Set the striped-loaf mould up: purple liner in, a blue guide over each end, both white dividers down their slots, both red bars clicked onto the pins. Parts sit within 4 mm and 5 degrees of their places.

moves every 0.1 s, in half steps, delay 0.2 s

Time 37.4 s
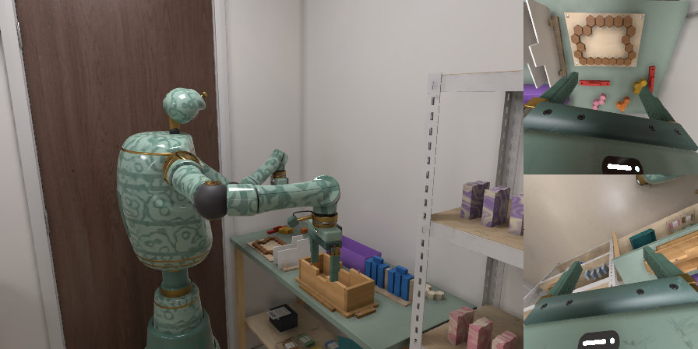C512 R538617492500600500471500596110e468562473 L515632695499600500471500596110e465605651

hold
B501498504
B505494513
R500500500 L500500500 B511489526
B517485538
B521480549
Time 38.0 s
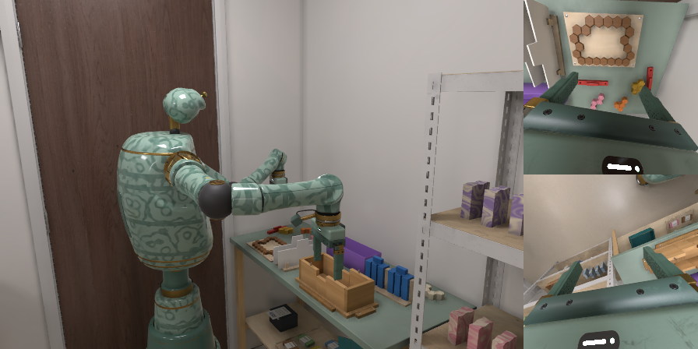C512 R542617494501600500468501595110e472562473 L514631697500600500468500595110e465604651

B524477556
B526475561
B527475564
B527475564
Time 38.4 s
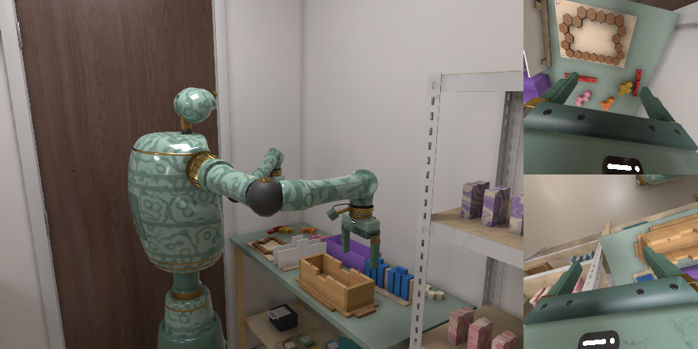C512 R570617510500600500454500589110e500562478 L510632706499600500454500589110e468605653

B526476560
B523478553
B519482545
B514486535
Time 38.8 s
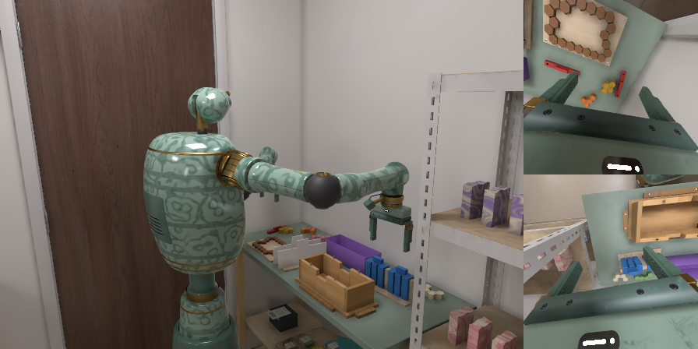C512 R601618539500600500436500577110e544562495 L502632718499600499437500577110e472605658

B509490523
B504496510
hold
hold
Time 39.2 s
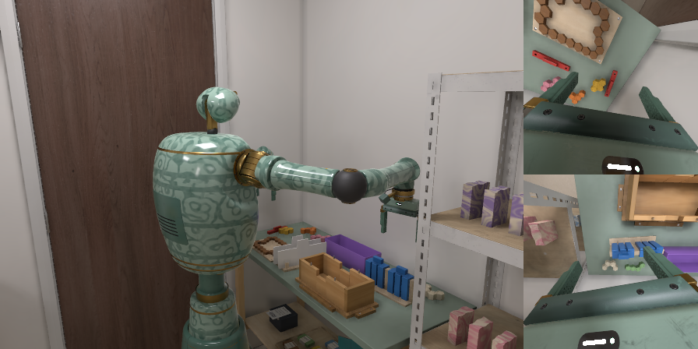C512 R611617551500600500431500572110e556562502 L498632722500600499431500572110e473605659

hold
hold
R498494510500496500500
R494486524500490500500
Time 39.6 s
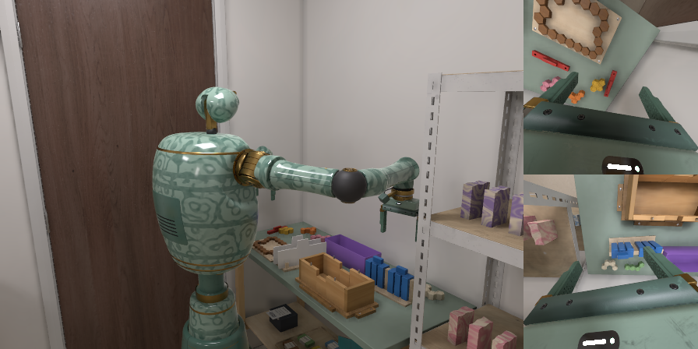C512 R610617550500600500431500572110e556562502 L498632722500600499431500572110e473605660

R489486546500480500500
R487490568500472500500
R484496587500464500500
R480498598500458500500
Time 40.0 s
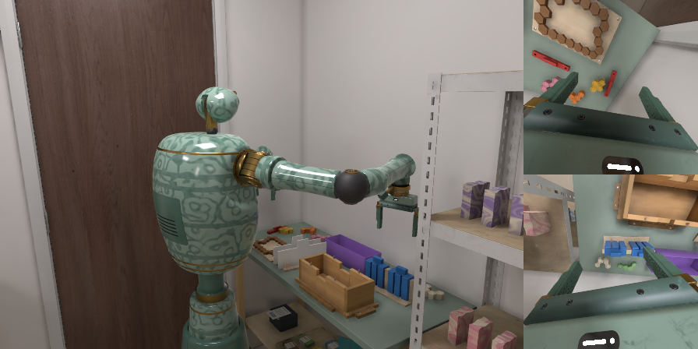C512 R608615558500600500423500564110e558563505 L498632722500600500431500572110e473605660

R478498602500458500500
R478498605500458500500
R478498605500456500500
R478498605500456500500
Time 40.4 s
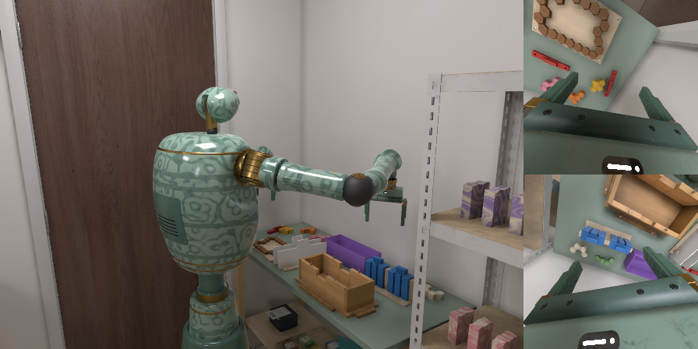C512 R605615579500600500407500538110e565569517 L498632722500600500431500572110e473605660

R477498603502456499500
R477500603503456500500
R480500603500456500500
R480498603500456500500
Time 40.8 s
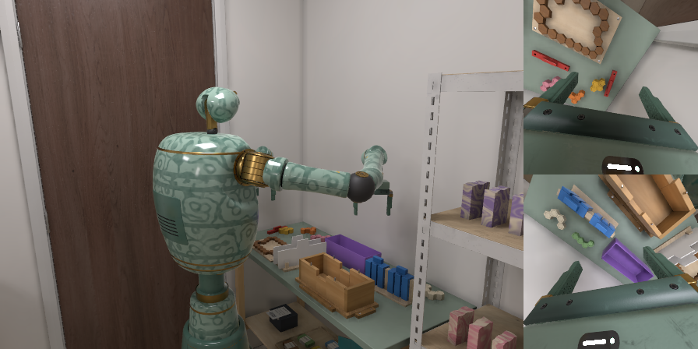C512 R600615602500600500400500504110e571571535 L498632722500600500431500572110e473605660

R478502602502458499500
R478510599502458499500
R481534589500462500500
R483560577502468499500
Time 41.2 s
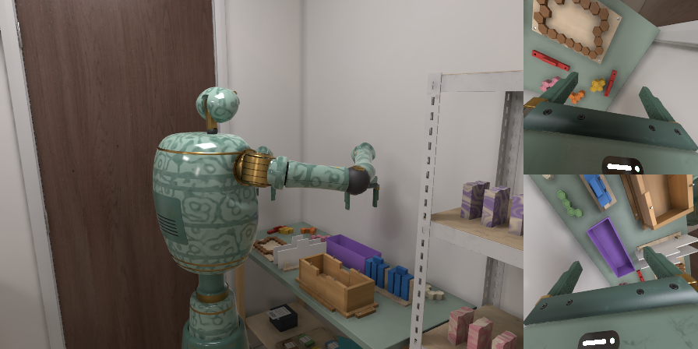C512 R595616628500600499406500467110e572571561 L498632722500600500431500572110e473605660

R488584554503478500500
R491594533503486500500
R494590515502492499500
R497578505
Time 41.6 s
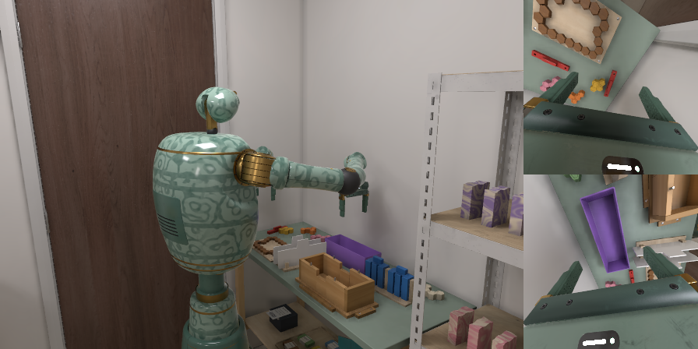C512 R592630640500600499413499451110e569576572 L498632722500600499431500572110e473605660

R498556501
R500536500
R500518500
R500504497500500500500
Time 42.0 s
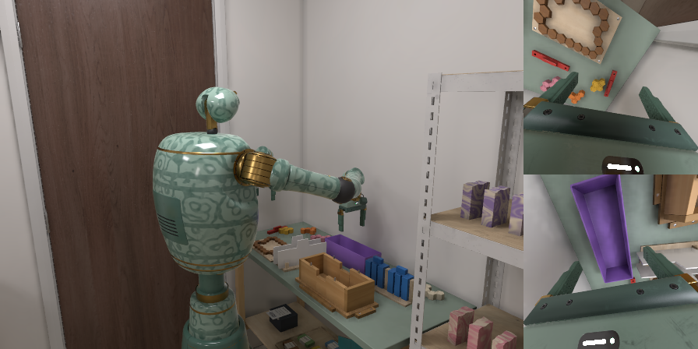C512 R592646642500600500414500449110e566585576 L498632722500600499431500572110e473605660

hold
hold
hold
hold
hold
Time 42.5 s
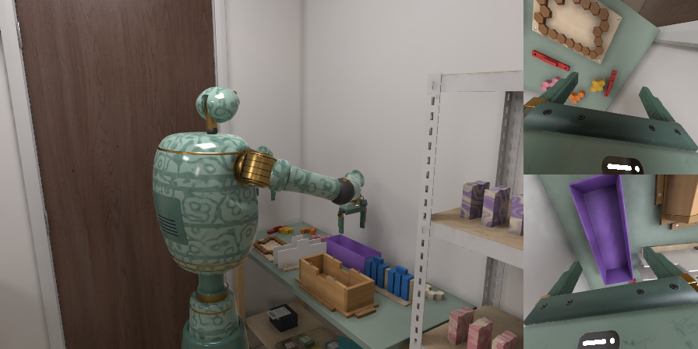C512 R592646642500600500414500449110e565585575 L498632722500600499431500572110e473605660

R497498500
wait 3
R502514499
R502530499
R501548502
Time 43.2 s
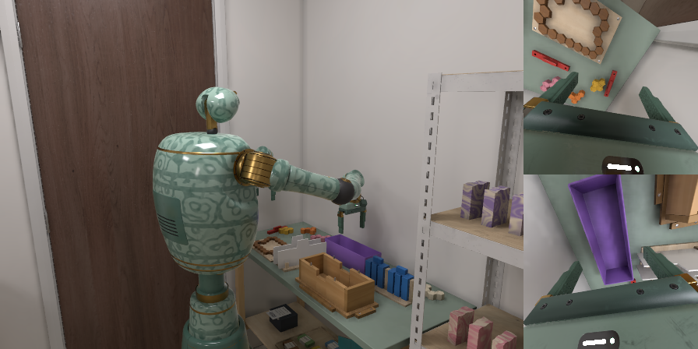C512 R592646642500600500414500449110e565585575 L498632722500600499431500572110e473605660

R503562500
R500566500
R500558500502500499500
R500546500
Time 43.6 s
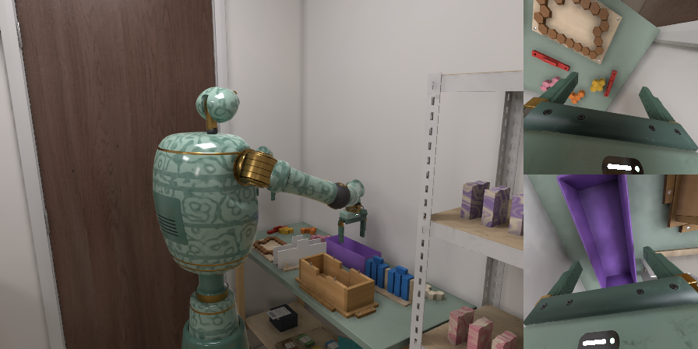C512 R593660642500600499414499449110e562591579 L498632722500600499431500572110e473605660

R499534498
R500518500
R500506500500500500477
hold
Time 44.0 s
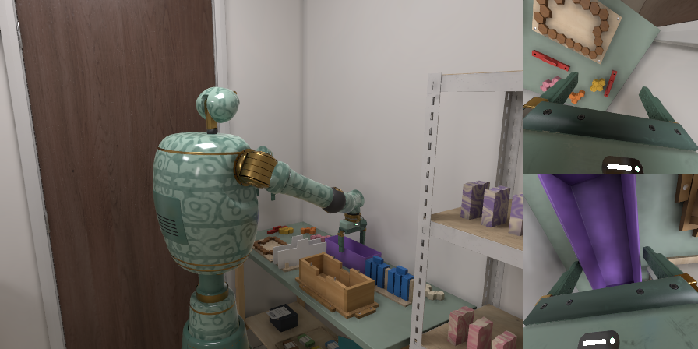C512 R593668642500600500414500449110e559595581 L498632722500600499431500572110e473605660

hold
hold
hold
R499484498
R499466498500500500490
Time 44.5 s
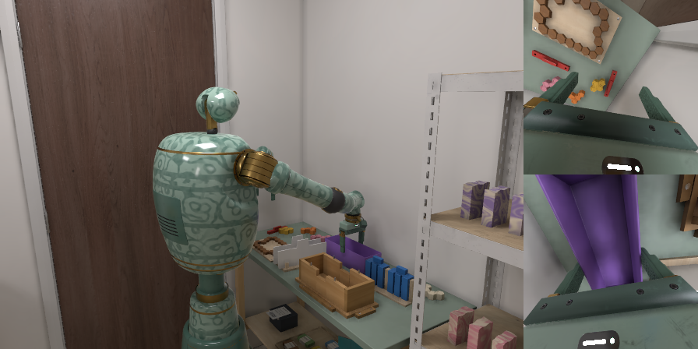C512 R593668642500600500414500449093e559595581 L498632722500600499431500572110e473605660

R499442498
R500420494
R497404481
R493396467
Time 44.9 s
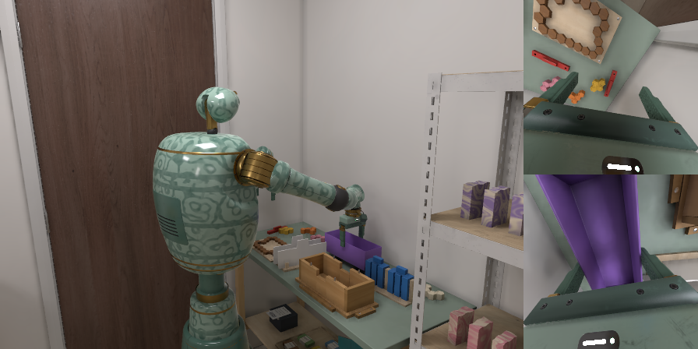C512 R593657642500600500414500449093e563590577 L498632722500600499431500572110e473604660

R490408441500502500500
R487426419
R483454402
R480476392500502503500
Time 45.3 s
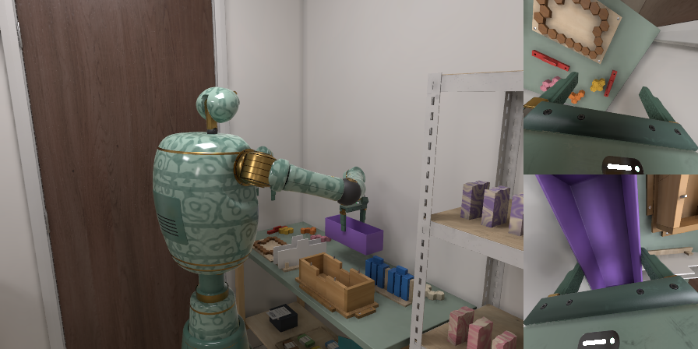C512 R591638630501600500414501449093e570582560 L498632722500600499431500572110e473605660

R479492387
R480498389498502501500
R481502399
R484504412
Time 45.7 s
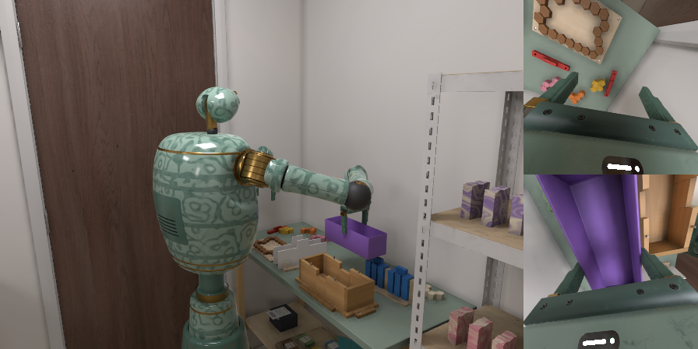C512 R587635609501600500413501450093e570580542 L498632722500600499431500572110e473604660

R490508438500502500500
R493510464
R496506483
hold
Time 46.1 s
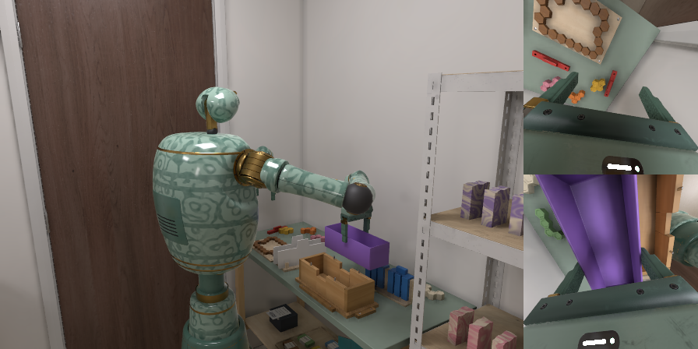C512 R584637593501600500413501451093e567577524 L498632722500600499431500572110e473604660

hold
hold
R489496493
R477496488504500499500
R462494480506500498500
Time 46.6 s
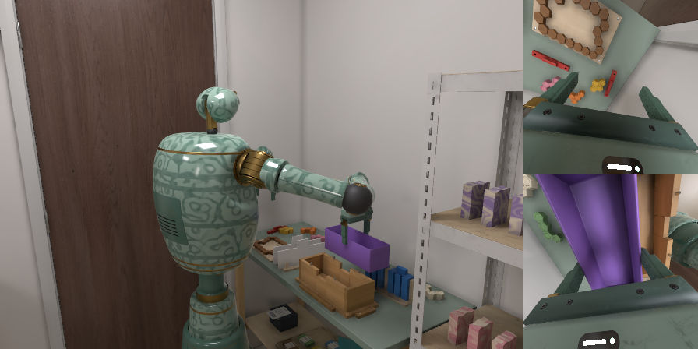C512 R584638591501600500413501451093e566577522 L498632722500600499431500572110e473605660

R450494471507500496500
R442492465509498495500
R437492462510498497500
R438496463510500497500
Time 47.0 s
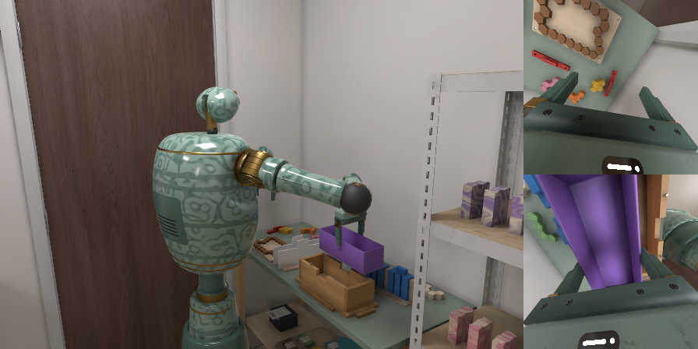C512 R576637587503600504413505451093e563574514 L498632722500600499431500572110e473605660

R446502470507500496500
R466510481504500499500
R485516492
R495518497
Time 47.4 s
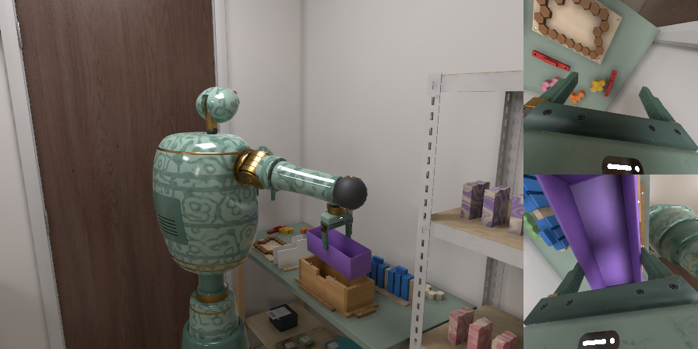C512 R563637580507599512413512451093e557567503 L498632722500600499431500572110e473604660

R499516498
R500510500
R499504498
R498500494
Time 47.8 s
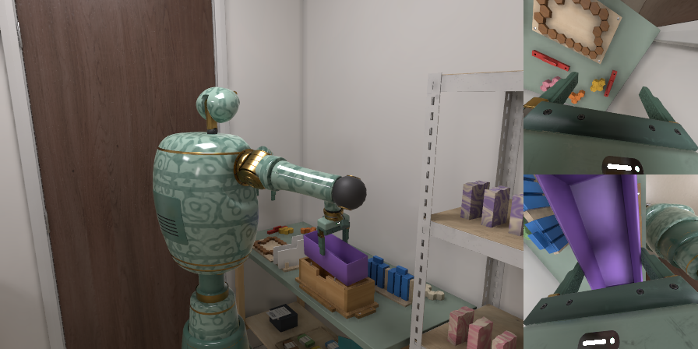C512 R562641579506599512413511451093e556567503 L498632722500600499431500572110e473605660

R496500493
R498504491
R502508493498500504500
R506514498494500508500
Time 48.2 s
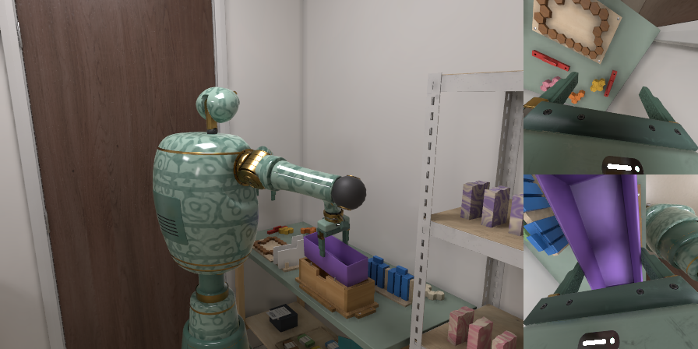C512 R561642578506599512414512451093e556566502 L498632722500600499431500572110e473605660

R508520501491500508500
R505526506488500507500
R503534510487500506500
R502548509488500502500
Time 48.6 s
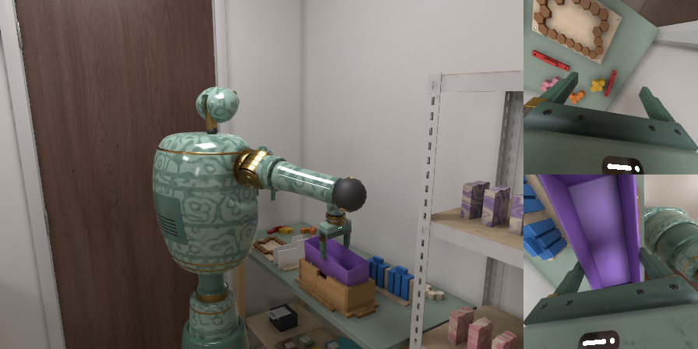C512 R562645578501600509413506450094e557569504 L498632722500600499431500572110e473605660

R498558507493500498500
R498556504
R497552500
R499540498
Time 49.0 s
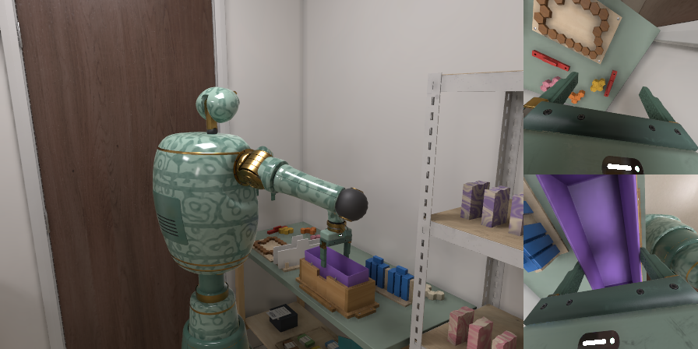C512 R563657580500600500413499451094e560580512 L498632722500600499431500572110e473605660

R497526500
R497510500
hold
hold
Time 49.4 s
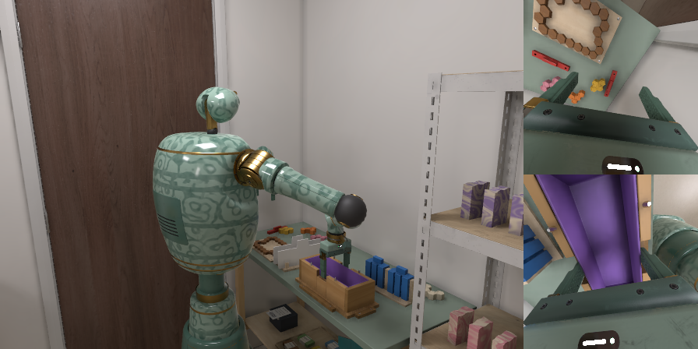C512 R563665580499600500413499450094e560583513 L498632722500600499431500572110e473605660

R500498500500500500500
hold
R500498500
hold
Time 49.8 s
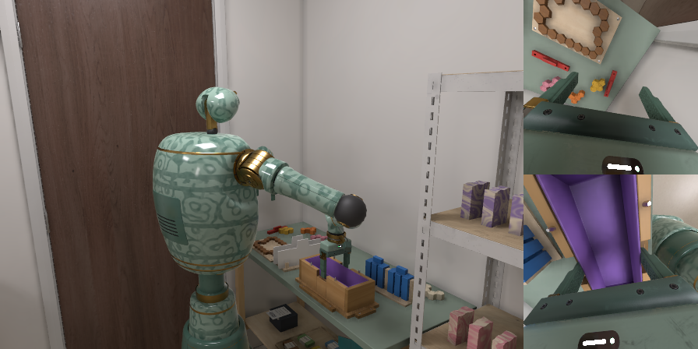C512 R563665580499600499413499450093e560583513 L498632722500600499431500572110e473605660

R500500500500500500512
hold
hold
hold
R499498498
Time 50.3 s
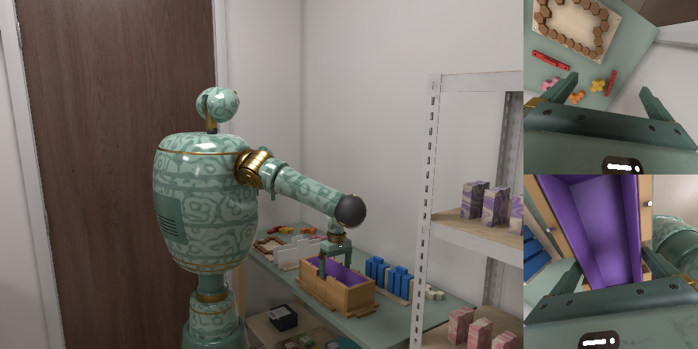C512 R563665580499600499413499450105e560583513 L498632722500600499431500572110e473605660

R497488500500500497500
R497476500
R504458499500494500500
R517442496500484500492
R543450492500466500500
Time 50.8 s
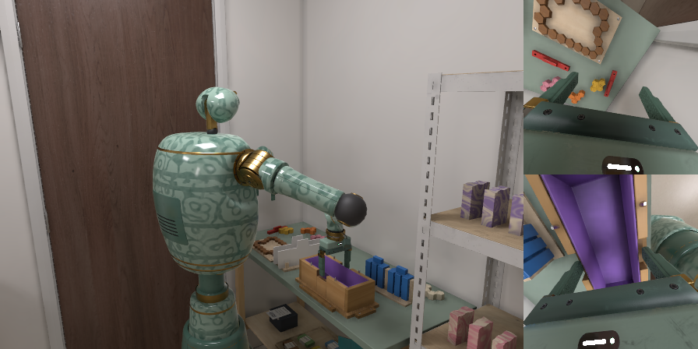C512 R563661580500600499413500450105e560582513 L498632722500600499431500572110e473605660

R569472489500446500492
R582486489500434500500
R583492487500430500493
R582492486500430500500
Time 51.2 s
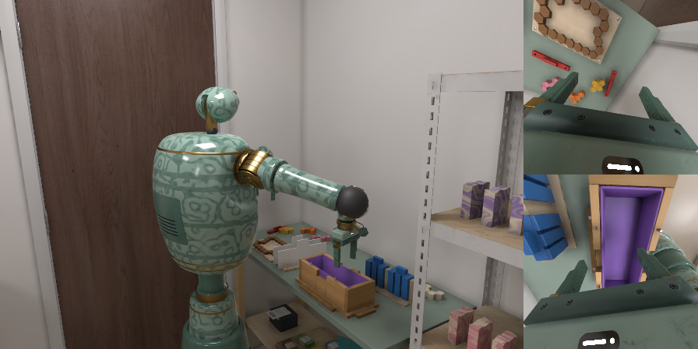C512 R577652577500600499438499421090e560576511 L498632722500600499431500572110e473605660

R582494486502432499493
R583494487502432499500
R583494487500432497494
R582494486500432497500
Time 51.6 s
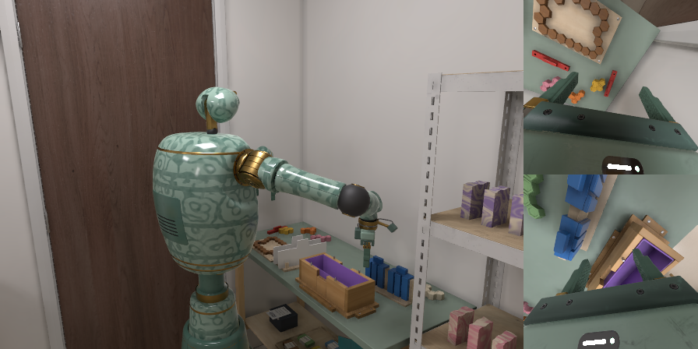C512 R593651575500600500480500402076e562575513 L498632722500600499431500572110e473605660

R581494487499430498494
R576494488499436498500
R566496489500446497500
R549498493500458497500
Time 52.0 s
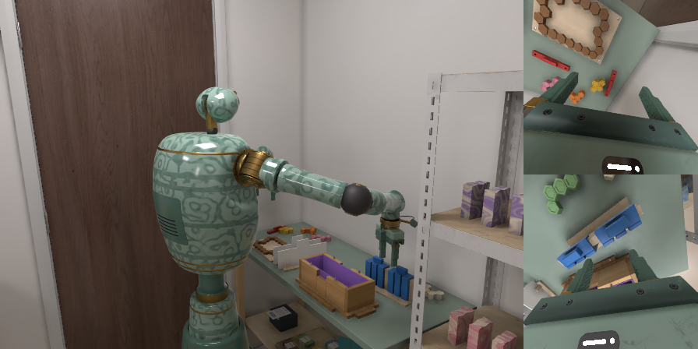C512 R613650572500600499536499407064e565576521 L498632722500600500431500572110e473605660

R533496496499472498500
R517498496499486498500
hold
hold
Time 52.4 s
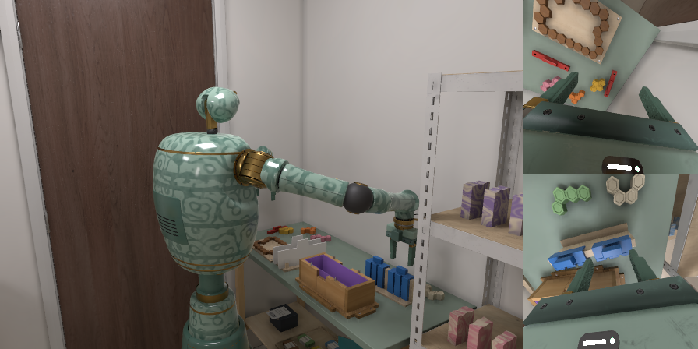C512 R621649570501600499556499417064e567577525 L498632722500600499431500572110e473605660

hold
R499508498
R497518497
R499530498
